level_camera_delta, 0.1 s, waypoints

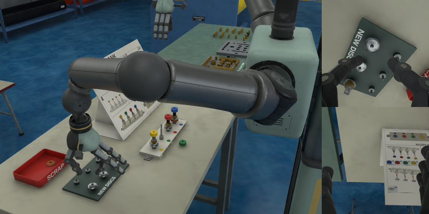R 17 396 1492, 0 100 0, -30 0 -95, 126, tips 0 -75 145, 23 74 147, 0 74 147, -23 74 147. L -220 627 808, 2 100 2, -100 2 1, 37, tips 0 28 145, 23 -102 129, 0 -26 147, -23 -102 129. Base. Camera 701, 0 46 89, 100 1 0

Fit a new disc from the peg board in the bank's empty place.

R500501501500500500500 L512501490497502499501t500501501i500500500m500499500r500500500 B500500500
